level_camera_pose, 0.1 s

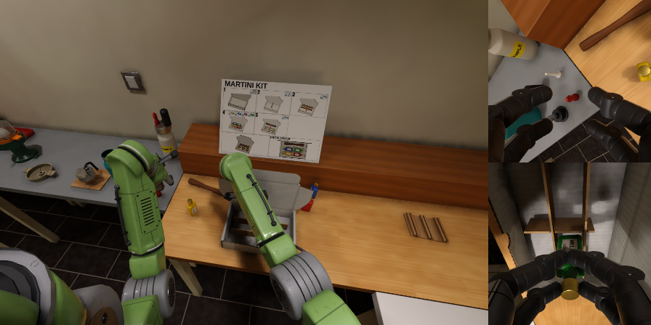R 62 660 376, 34 94 -6, 16 0 99, 0, tips 18 -8 146, 18 5 146, -18 15 146, -18 -15 146. L -282 543 470, -11 82 56, 53 53 -66, 33, tips 18 25 147, 18 -25 147, -18 -25 147, -18 25 146. Base. Camera 1631, 0 72 69, 100 0 0
R515665344534594494516500599000t500500500i500500500m500500500r500500500 L429636368489582556553553434033t500500500i500500500m500500500r500500500 B500500500

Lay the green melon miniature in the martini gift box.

R515671344534594494516500599000t500503499i500497498m500496499r500504498 L429636368488582556553553434034i500499500m500499500r500501500
